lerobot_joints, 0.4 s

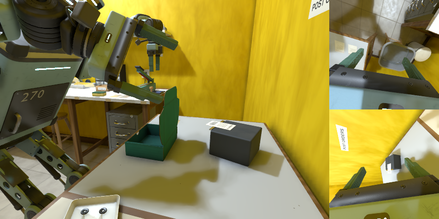R joints 151 61 -111 105 63 -28 -76, 682 -271 1011, 85 36 -38, -11 -59 -80, 110. L joints 6 131 36 102 125 -83 33, 489 345 983, 0 0 -100, 0 100 0, 110. Torso joints 282. Base. Camera 763 -614 1028, -22 94 -26, 97 22 0
{"right_j1.pos": 151.0, "right_j2.pos": 60.8, "right_j3.pos": -111.0, "right_j4.pos": 105.1, "right_j5.pos": 62.9, "right_j6.pos": -28.5, "right_j7.pos": -76.4, "right_grip.pos": 100, "left_j1.pos": 6.0, "left_j2.pos": 131.2, "left_j3.pos": 36.5, "left_j4.pos": 101.9, "left_j5.pos": 124.7, "left_j6.pos": -83.4, "left_j7.pos": 32.9, "left_grip.pos": 100, "t1.pos": 282.1, "forward.pos": 0.0, "left.pos": 0.0, "turn_left.pos": 0.0}

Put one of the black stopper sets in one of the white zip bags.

{"right_j1.pos": 151.1, "right_j2.pos": 64.4, "right_j3.pos": -112.2, "right_j4.pos": 106.9, "right_j5.pos": 73.4, "right_j6.pos": -39.4, "right_j7.pos": -73.5, "right_grip.pos": 100, "left_j1.pos": 6.0, "left_j2.pos": 131.2, "left_j3.pos": 36.5, "left_j4.pos": 101.9, "left_j5.pos": 124.7, "left_j6.pos": -83.4, "left_j7.pos": 32.9, "left_grip.pos": 100, "t1.pos": 282.1, "forward.pos": 0.1, "left.pos": -0.1, "turn_left.pos": 0.0}
